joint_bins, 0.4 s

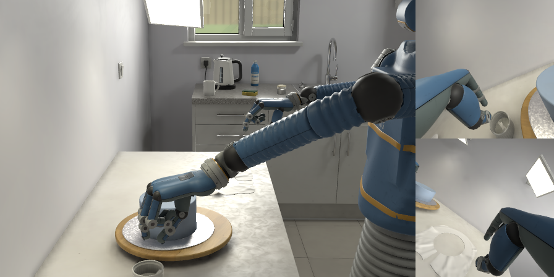R joints 123 120 44 125 -116 -15 4, 538 -551 192, 53 11 -84, 82 17 55, 36, tips 26 31 198, 27 117 200, 11 70 120, -18 65 106. L joints 101 45 52 92 27 51 -75, 877 417 152, 34 11 -94, -89 -30 -35, 5, tips 26 -53 198, 29 -98 200, 11 -70 120, -18 -65 107. Torso joints 279. Camera 703 1648 765, 2 -96 -27, -100 -2 0

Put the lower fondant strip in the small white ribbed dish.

129 128 127 127 128 128 128 60 128 128 128 128 128 128 128 128 128 128 128 128 148 150 128 170 131 151 121 9 128 128 128 128 128 128 128 128 128 128 128 128 129
